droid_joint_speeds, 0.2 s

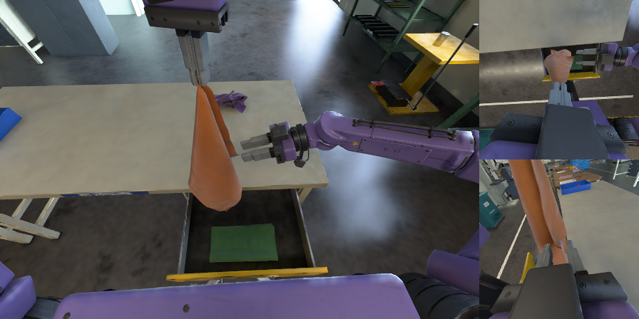R joints 115 62 58 122 1 -37 -78, 428 -39 1088, 1 95 -32, 100 -2 0, 30. L joints 148 18 71 79 9 -129 88, 417 46 1310, 0 0 -100, -27 -96 0, 2. Torso joints 769. Base. Head -3 54. Camera 123 -4 1475, 58 -3 -81, -5 -100 0

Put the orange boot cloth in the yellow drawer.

[-0.16, -0.25, 0.10, -0.03, 0.02, 0.27, -0.14, 0.68, 0.00, 0.00, 0.00, 0.00, 0.00, 0.00, 0.00, 1.00, 0.000, 0.000, 0.000, 0.00, 0.00, 0.00]
